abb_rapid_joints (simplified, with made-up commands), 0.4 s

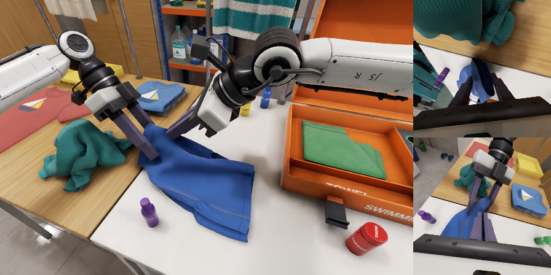R joints 100 36 -90 110 -89 49 4, 488 37 900, 30 63 -72, 94 -33 10, 4. L joints 85 30 -76 67 121 -95 -54, 493 86 848, -34 -53 -78, 94 -16 -29, 56. Torso joints 202. Base. Head -5 42. Camera 153 -7 1178, 74 -7 -67, -9 -100 0
T_ROB_R: MoveAbsJ [99.8,36.0,-90.4,109.7,-89.4,49.1,4.3], v10, fine, tool0;
T_ROB_R: g_MoveTo 3.9;
T_ROB_L: MoveAbsJ [85.2,30.1,-76.4,66.9,120.5,-94.7,-54.0], v10, fine, tool0;
T_ROB_L: g_MoveTo 56.1;
Set_torso [201.9];
Set_base [0.0,0.0,0.0];
Set_head [-5.0,42.1];

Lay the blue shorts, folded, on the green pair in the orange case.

T_ROB_R: g_MoveTo 6.3;
T_ROB_L: g_MoveTo 39.1;
Set_base [0.0,-0.1,0.0];
